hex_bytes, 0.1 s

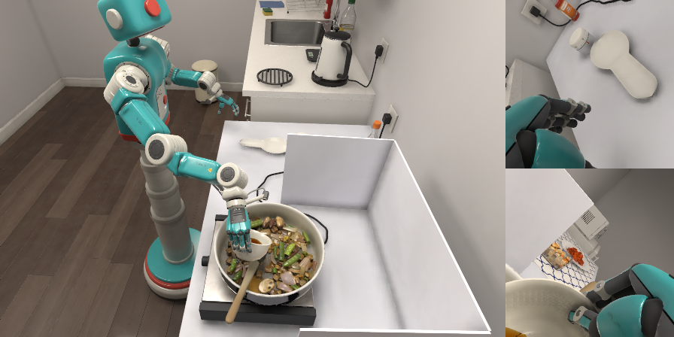R -6 582 390, 16 90 -41, 4 -43 -90, 0, tips 11 26 82, 14 33 83, 2 32 82, -8 29 79, -17 30 72. L -101 698 1136, 0 100 0, -100 0 5, 63, tips 10 8 81, 14 -69 82, 3 -70 83, -8 -70 80, -19 -69 68. Camera 813, 1 66 75, 100 -1 0

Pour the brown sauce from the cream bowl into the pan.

8147FC7FA7BF7DB7C3FFF8008008008008008008017FB7ED800800800800800800800800800800800800000800800800800800800800800800800800800800800800
